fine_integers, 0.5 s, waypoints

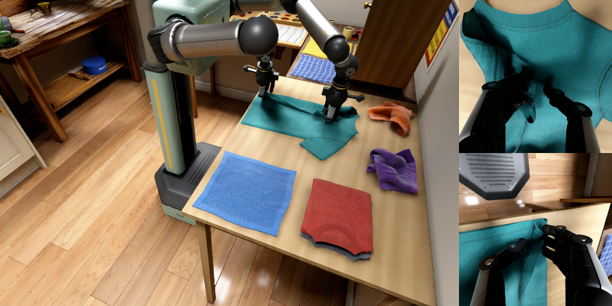R 341 63 830, -1 34 -94, 0 94 34, 27, tips 0 -23 145, 23 20 146, 0 22 146, -23 18 146. L 632 -5 826, -2 10 -99, 0 -99 -10, 26, tips 0 23 145, 23 -16 146, 0 -21 146, -23 -18 146. Base. Camera 614 -1000 1508, -27 66 -70, 92 39 1
34074,6338,83034,101,-30827,-5437,2706,0,-2281,14475,2303,2011,14613,0,2195,14636,-2303,1789,14600,63242,-459,82586,-30406,2,255,2646,0,2270,14487,2303,-1570,14587,0,-2145,14633,-2303,-1825,14604,0,0,0

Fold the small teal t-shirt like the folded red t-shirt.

34041,5877,83238,96,-30844,-5221,2840,0,-2371,14541,2303,2169,14611,0,2306,14643,-2303,2161,14651,63198,-949,82616,-30520,7,227,2818,0,2434,14536,2303,-2210,14640,0,-2217,14653,-2303,-2305,14640,-42,28,0
